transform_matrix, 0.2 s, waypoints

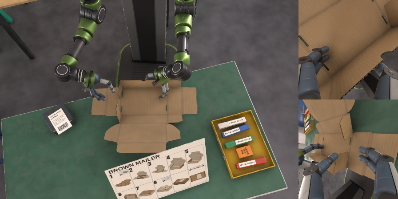R 479 -135 892, 30 63 -72, 33 -77 -54, 50, tips 0 -34 145, 12 33 147, -12 33 146. L 410 92 831, 26 -34 -91, -61 -79 12, 92, tips 0 55 145, 12 -54 147, -12 -54 147. Base. Camera 1007 178 2210, -36 -7 -93, -9 100 -4
right matrix: 0.895 0.332 0.298 0.479 0.078 -0.775 0.628 -0.135 0.439 -0.538 -0.719 0.892; gripper: 0.050; thumb: 0.000 -0.034 0.145; index: 0.012 0.033 0.147; middle: -0.012 0.033 0.146
left matrix: 0.752 -0.607 0.256 0.410 -0.519 -0.785 -0.337 0.092 0.405 0.121 -0.906 0.831; gripper: 0.092; thumb: 0.000 0.055 0.145; index: 0.012 -0.054 0.147; middle: -0.012 -0.054 0.147
base: 0.000 0.000 0.000

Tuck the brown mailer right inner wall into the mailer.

right matrix: 0.964 0.137 0.228 0.465 -0.027 -0.802 0.596 -0.169 0.265 -0.581 -0.770 0.893; middle: -0.012 0.032 0.146
left matrix: 0.762 -0.602 0.240 0.410 -0.508 -0.785 -0.356 0.093 0.402 0.149 -0.903 0.824; gripper: 0.094; thumb: 0.000 0.054 0.146; index: 0.012 -0.054 0.146; middle: -0.012 -0.060 0.147
